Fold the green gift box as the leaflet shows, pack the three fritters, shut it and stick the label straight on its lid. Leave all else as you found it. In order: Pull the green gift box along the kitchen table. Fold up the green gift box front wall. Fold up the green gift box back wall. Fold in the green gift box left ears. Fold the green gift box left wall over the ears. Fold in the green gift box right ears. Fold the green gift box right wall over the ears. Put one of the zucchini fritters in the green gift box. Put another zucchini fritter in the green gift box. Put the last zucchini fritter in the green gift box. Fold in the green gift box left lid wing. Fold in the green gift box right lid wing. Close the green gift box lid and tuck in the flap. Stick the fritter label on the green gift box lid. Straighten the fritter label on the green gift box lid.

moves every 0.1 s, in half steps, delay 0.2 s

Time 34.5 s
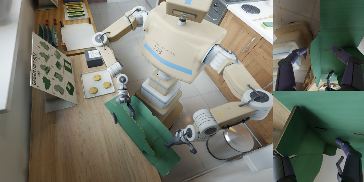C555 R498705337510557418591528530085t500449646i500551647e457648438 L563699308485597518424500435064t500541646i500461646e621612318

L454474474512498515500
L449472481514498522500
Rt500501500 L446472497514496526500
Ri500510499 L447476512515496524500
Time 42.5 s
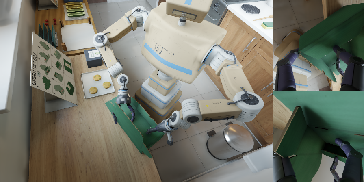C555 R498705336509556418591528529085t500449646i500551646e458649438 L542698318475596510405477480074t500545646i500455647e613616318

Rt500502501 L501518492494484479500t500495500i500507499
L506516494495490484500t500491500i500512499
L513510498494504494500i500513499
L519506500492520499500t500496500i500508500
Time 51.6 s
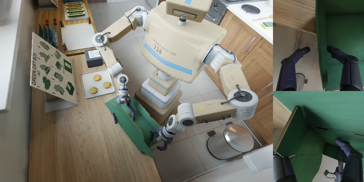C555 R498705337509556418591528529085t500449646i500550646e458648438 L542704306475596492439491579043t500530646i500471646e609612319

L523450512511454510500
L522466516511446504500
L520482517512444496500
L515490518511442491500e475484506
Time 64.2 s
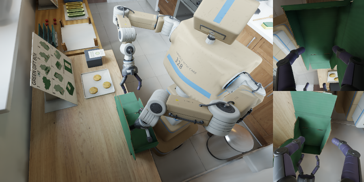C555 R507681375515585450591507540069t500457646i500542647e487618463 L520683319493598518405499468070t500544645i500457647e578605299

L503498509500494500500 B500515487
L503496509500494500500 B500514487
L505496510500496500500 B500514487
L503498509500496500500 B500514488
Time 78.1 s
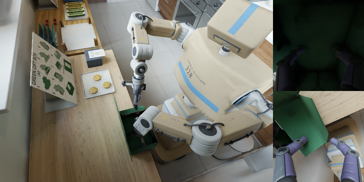C555 R516683354504596473517526595059t500462646i500538646e510608427 L517708319494598519406501467070t500544646i500457646e569621288

R495512484508472522500e522484459
R495514484509470522500e523488457
R495512484508474520500
R497508491506484515500
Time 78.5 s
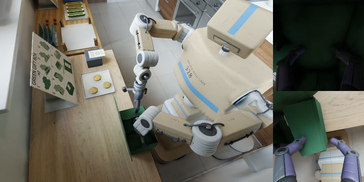C555 R514686351493597479492521598061t500460646i500538646e514605418 L517708319494598519406500467070t500543646i500457646e569621288

R501502498t500499500
hold
hold
R499512496502490507500t500501500
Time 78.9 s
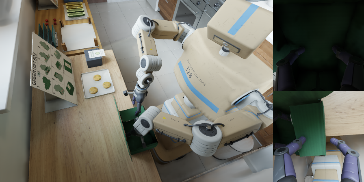C555 R513688349487597481481516597062t500460646i500538646e517604413 L517708319494598519406500467070t500543646i500457646e569621288

R494526492506480515500
R494532494508480515500 Li500497502
R495534496505486510500
R495534503503494505500t500501500
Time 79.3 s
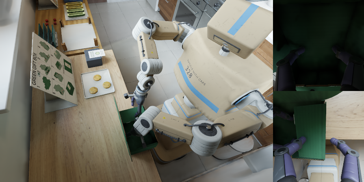C555 R512691348483597482471512595061t500460646i500538646e518605411 L517708319494598519406500467070t500543646i500457646e569621288

R492532506 Lt500501500
R492532510
R494532513
R493530515
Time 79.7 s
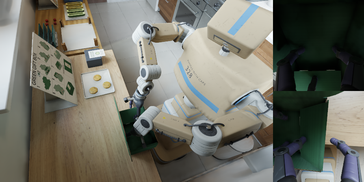C555 R510699348480597483466509594061t500461646i500538646e518609408 L517708319494598519406501467070t500544646i500457647e569621288

R495526515t500501500
R499514510
R501504504t500502500 Li500496501
hold
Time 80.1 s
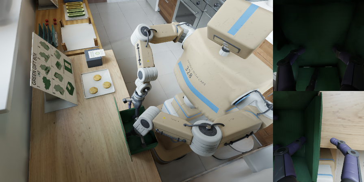C555 R509705351480597483466509594061t500460646i500538646e516613410 L517708319494598519406501467070t500544646i500457647e569621288

Rt500503500
Rt500501500i500495500
Rt500500501
Rt500499500
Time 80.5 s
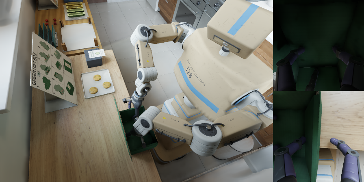C555 R509705351480597483466509594061t500461646i500538646e516613410 L517708319494598519406501467070t500544646i500457646e569621288

Ri500495501
hold
Ri500495500
Ri500494500
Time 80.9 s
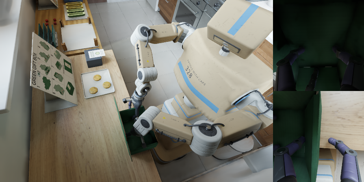C555 R509705351480597483467509594057t500459646i500532647e516613410 L517708319494598519406501467070t500544646i500457646e569621288

Ri500494500 Lt500500501
Ri500495500
Ri500494500
Ri500494500
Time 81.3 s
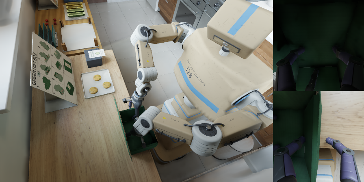C555 R509705351480597483467509594051t500459646i500525647e516613410 L516708319494598519406500467070t500543646i500457646e569621288

Ri500495500 Lt500501500
Ri500494500
Ri500494500
Ri500494500
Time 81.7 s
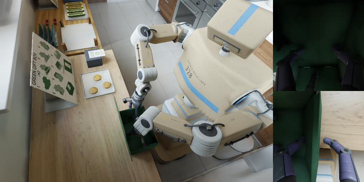C555 R509705351480597483467509594044t500459646i500519647e516613410 L516708319493598519406500466070t500543646i500457646e569621288

Ri500494500 Lt500501500
Ri500494500 Li500497502
Ri500494500
Ri500494500
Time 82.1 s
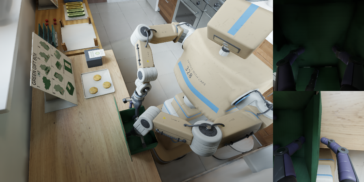C555 R509705351480597483467509594037t500459646i500512647e516613410 L516708319494598519406500466070t500543646i500457646e569621288

Rt500506499i500492496
Rt500518497i500478487 Lt500501500
Rt500528493i500467477
Rt500527493i500465475
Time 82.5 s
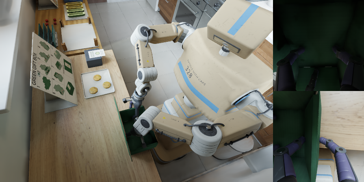C555 R509705351480597483467509594032t500460646i500508647e516613410 L517708319494598519406501467070t500544646i500457647e569621288

R503496497t500524493i500462474
hold
hold
hold
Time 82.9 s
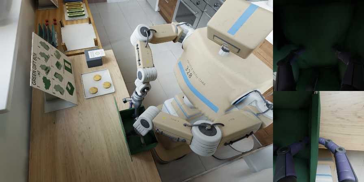C555 R508706352480597484467509594019t500470644i500505645e516614410 L517708319494598519406501467070t500544646i500457647e569621288

Lt500501500i500496501
R504496493
Rt500514495i500465474
Rt500514495i500463473
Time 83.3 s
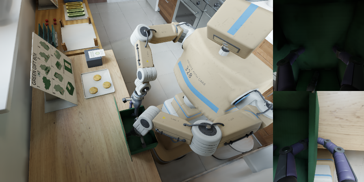C555 R508706352480597484467508594005t500479643i500500644e516614410 L517708319494598519406501467070t500543646i500457647e569621288

R507496492
Rt500515495
Rt500516494i500465474
Ri500466474
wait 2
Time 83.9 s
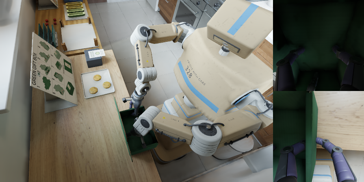C555 R508706352480597484467508594003t500479643i500499645e515614410 L517708319494598519406501467070t500543646i500457646e569621288

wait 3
R504498495 L502478501t500505500i500494501
R503498499 L503442497499502502500i500493501
L508418494497502501500t500503500i500498500
Rt500520492 L515416499496502501500t500499500i500502499
L522418503494502498500t500499500
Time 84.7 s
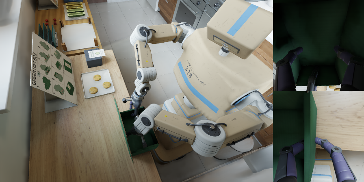C555 R508706352480597484466509594003t500477644i500496644e515614411 L517700318494598518405500467080t500548646i500451647e570617287

L528426503493500496500t500499500e512446508
L520454503e507462511
hold
hold
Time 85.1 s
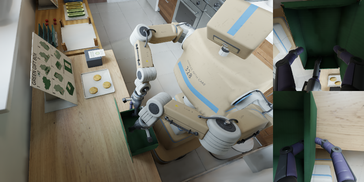C555 R508706352480597483466509594003t500477644i500496644e515614411 L521684318495599514405499468076t500547646i500454647e573605286

L504498501500500500500
hold
hold
hold
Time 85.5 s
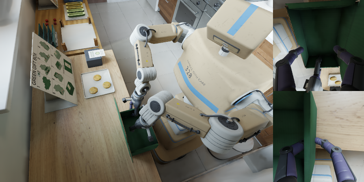C555 R508706352480597483466509594003t500477644i500496644e515614411 L521683318495599514405500468076t500547646i500454647e574603287

hold
L501498503
L499498502
hold
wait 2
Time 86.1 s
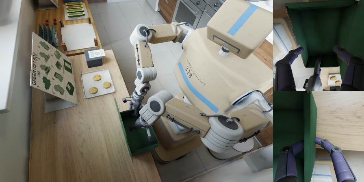C555 R508706352480597483466509594003t500477644i500496644e515614411 L521683318495599514405500468076t500547646i500454647e574603287

B502497502
B506488508
B513475516
B519464523
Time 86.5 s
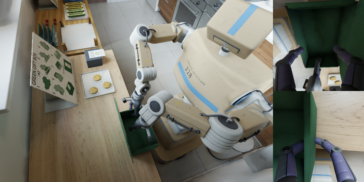C555 R507706352480597484466509594003t500477644i500496644e515614411 L521683318495599514405500467076t500547646i500454647e573603287

B524456529
L501498503 B527451533
B528450533
B526452531
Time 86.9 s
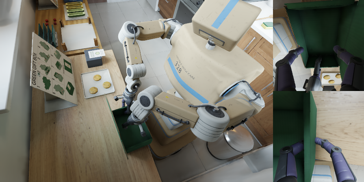C555 R495706356482597482459509591003t500477644i500496644e500614415 L510683323494599514408500460076t500547646i500454647e566603295

Ri500469476 B523459527
B517469520
B510481512
hold
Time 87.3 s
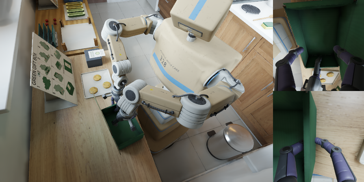C555 R479706358484597480451510587003t500477644i500496644e479614417 L498684327493599513412500452076t500547646i500454647e556603304

hold
hold
hold
R485498518500494500500 L525494483493492508500
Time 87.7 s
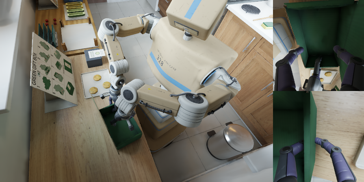C555 R478706358483597480450509586003t500477644i500496644e474614417 L497683327492599513413500451076t500547646i500454647e554603306

R474498533500490500500 L549490466488482517500
R472498539500488500500 L560486461487480521500
R470498538500488500500 L558486460485480520500e567484451
R468498540500488500500 L556486460485480520500e565476463
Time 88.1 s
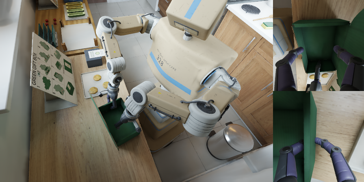C555 R474706363484597479446509583003t500476644i500496644e471613421 L503682322483598506418490444076t500547646i500454647e561603298

R470498540500488500500 L552490465488482517500e556484470
R470498540500488500500 L534492480492488510500
R471498537500490500500
R482498523500494500500
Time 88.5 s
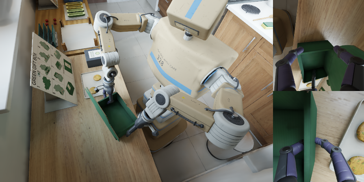C555 R467706371486597478438509578003t500476644i500496644e465612431 L514680313469595493429472435076t500547646i500454647e576599289

hold
L502498501
hold
Rt500516494i500476483
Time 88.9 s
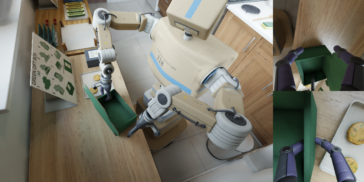C555 R464706375487597477435509575003t500476644i500496644e463612437 L514680313469595492430472435076t500547646i500454647e577598288

R501500503t500505498i500491495
R499502502t500499500i500501500
R501504503t500497500i500503500
R502506501t500496500i500505500
R505504497t500484501i500531501
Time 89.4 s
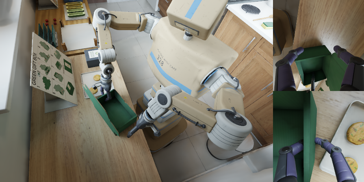C555 R464706375487597477435509576006t500475644i500497645e463612437 L514680313469595492430472435076t500547646i500454647e577598288

R509498492t500482502i500531502
R510494491t500491501i500523501
R509494492t500502501i500511501
R506496496t500508500i500506500
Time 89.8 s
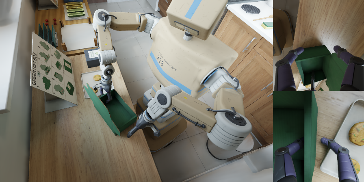C555 R465707374487597477435509576042t500460645i500519646e463613436 L514680313469595492430472435076t500547646i500454647e577598288

Rt500509500i500502500
R501498503t500509500
hold
Rt500503500
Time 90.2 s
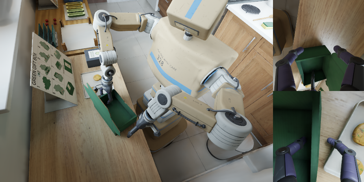C555 R466707372487597478435509576049t500465646i500530646e464613434 L514680313469595492430472435076t500547646i500454647e577598288

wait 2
R499496502i500499500
Ri500499501
R501498503
R501498503
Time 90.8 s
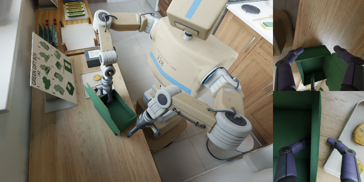C555 R465707372487597478435509576043t500470646i500529646e464613434 L514680313469595492430472435076t500547646i500454647e577598288

hold
R499478502505502504500i500501499
R496444501513504511500
R492420499516504514500
R491418501513504511500
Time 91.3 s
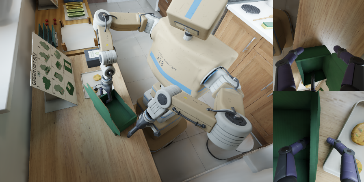C555 R465706373486597479435507576042t500470646i500528647e464611434 L514680313469595492430472435076t500547646i500454647e577598288

R489432509508502507500
R481454519
R483482520
R492506512
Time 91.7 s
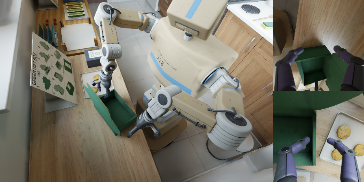C555 R463690373478597488437495578043t500470646i500529646e470600430 L514680313469595492430472435076t500547646i500454647e577598288

R499520504
R502524501
R501522504
hold
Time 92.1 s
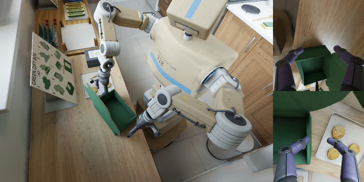C555 R460689376478597488437495578042t500471646i500529646e469600432 L514680313469595492430472435076t500547646i500454647e577598288

R499516508t500496502
hold
Rt500495503
Rt500494503
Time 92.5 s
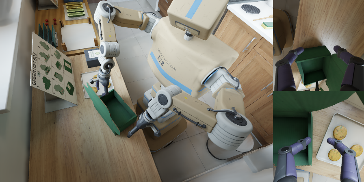C555 R460690375478597487437496578040t500473644i500529646e468601433 L514680313469595492430472435076t500547646i500454647e577599288

hold
Rt500493503
R500518506
R500520506t500493503
Rt500492504
Rt500491504
hold
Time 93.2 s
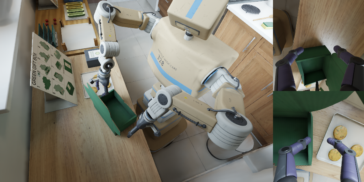C555 R460690375478597486437497578040t500473645i500529646e468601433 L514680313469595492430472435076t500547646i500454647e577599288

Rt500490503
R499510510506502502500t500476502i500511501
R496488518506504500500t500471501i500514501
R496480520503510497500t500472499i500511500
R492480516500522494500t500493498
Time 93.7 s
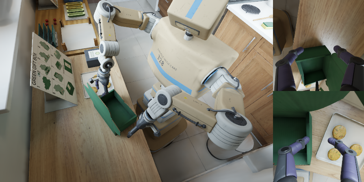C555 R460690376479597487438496578055t500464647i500535647e468601434 L514680313469595492430472435076t500547646i500454647e577599288

R492488512499530489500t500508499
R490496509498532487500t500512500i500501500
R490500511496532486500
R488500511496532488500
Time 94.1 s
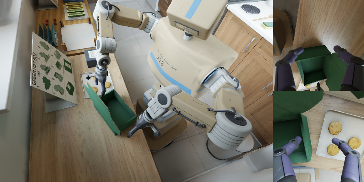C555 R458687379483598491452500588075t500451646i500542647e467600436 L514680313469595492430472435076t500547646i500454647e577598288

R489498509496532488500
R490498509496532486500
R490498511496532486500
R488498511496534486500
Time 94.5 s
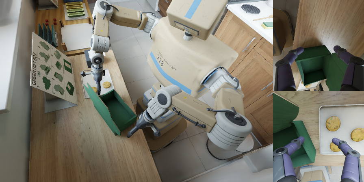C555 R455687381491599490475507597070t500456646i500543647e465602439 L514680313469595492430472435076t500547646i500454647e577598288

R488498511498532487500
R490498509496532486500e495508509
R490500509496532486500e494508511
R490498511496532486500
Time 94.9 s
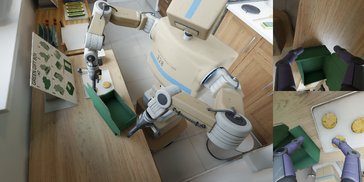C555 R453687383499599489501511599070t500456646i500543647e463605442 L514680313469595492430472435076t500547646i500454647e577598288

R490498511496532488500
R488498511496532488500
R490498509498532487500
R490500509498532487500
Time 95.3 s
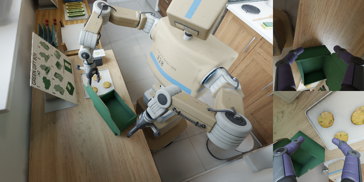C555 R450688385506599485527513595070t500456646i500543647e462607446 L514680313469595492430472435076t500547646i500454647e577598288

R490500509496532486500
R490498511496532486500
R490498511496532486500
R490498509496532488500
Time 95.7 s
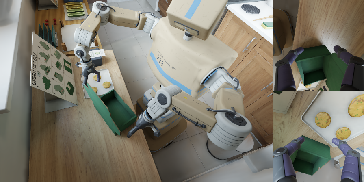C555 R448688387513597480551510585070t500456646i500543647e460609449 L514680313469595492430472435076t500547646i500454647e577598288

R492500510496532488500
R492500512496532486500
R490498511496532486500
R490498509496532486500
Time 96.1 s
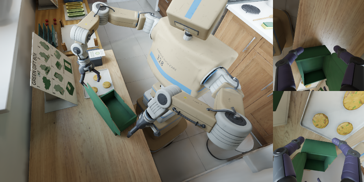C555 R445688389517595474571507570070t500456646i500543647e459613454 L514680313469595492430472435076t500547646i500454647e577598288

R493512508498528489500
R496532507496520492500
R499534504497510497500
R501518503
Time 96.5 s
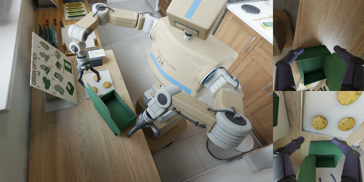C555 R443690390519593467585501552070t500456646i500543647e458616459 L514680313469595492430472435076t500547646i500454647e577598288

hold
R504496501500500500500
hold
hold
hold
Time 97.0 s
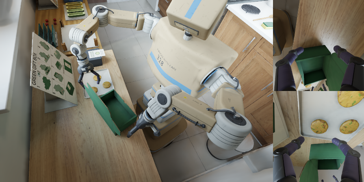C555 R442694391519592466587500549070t500456646i500543647e457620461 L514680313469595492430472435076t500547646i500454647e577598288

hold
R504498499
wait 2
R503496499
hold
R504502501
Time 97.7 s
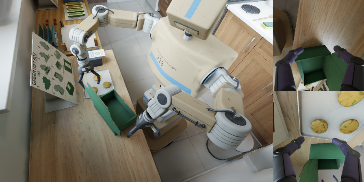C555 R443694390519592466587500550070t500456646i500543647e457620460 L514680313469595492430472435076t500547646i500454647e577598288

R503528503
R503554505
R503558505
R503550503
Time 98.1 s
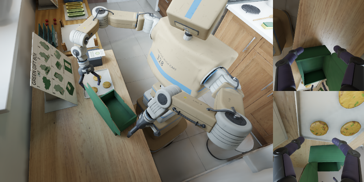C555 R443699390520592466587500550070t500456646i500543647e457621460 L514680313469595492430472435076t500547646i500454647e577598288

R502524501
R502506501
Rt500498500i500498500
Rt500503500i500490499
